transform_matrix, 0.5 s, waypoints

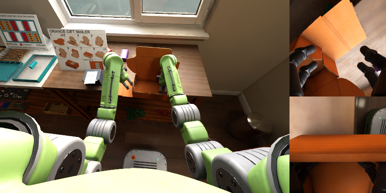R 584 -85 17, 0 0 -100, -100 2 0, 85, tips 18 -50 146, 18 50 147, -18 49 147, -18 -50 146. L 565 184 103, 33 0 -94, 62 75 22, 84, tips 19 50 147, 18 -50 147, -18 -50 146, -18 50 146. Base. Head 4 59. Camera 96 8 698, 52 4 -86, 8 -100 0
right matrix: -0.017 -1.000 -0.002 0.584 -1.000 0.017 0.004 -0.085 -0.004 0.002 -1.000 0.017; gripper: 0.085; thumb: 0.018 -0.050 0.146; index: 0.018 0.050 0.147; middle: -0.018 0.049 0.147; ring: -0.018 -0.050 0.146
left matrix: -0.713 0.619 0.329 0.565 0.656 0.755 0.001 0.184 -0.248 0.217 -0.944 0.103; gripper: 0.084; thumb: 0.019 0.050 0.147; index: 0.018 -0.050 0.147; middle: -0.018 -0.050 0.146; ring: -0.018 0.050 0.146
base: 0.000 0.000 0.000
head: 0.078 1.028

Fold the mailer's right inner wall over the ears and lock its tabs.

right matrix: -0.017 -1.000 0.002 0.582 -1.000 0.017 0.000 -0.087 0.000 -0.002 -1.000 0.004; gripper: 0.070; index: 0.018 0.046 0.148; middle: -0.018 0.044 0.147; ring: -0.018 -0.054 0.147
left matrix: -0.440 0.792 0.424 0.548 0.877 0.479 0.016 0.215 -0.191 0.379 -0.906 0.093; gripper: 0.085
head: 0.078 1.026
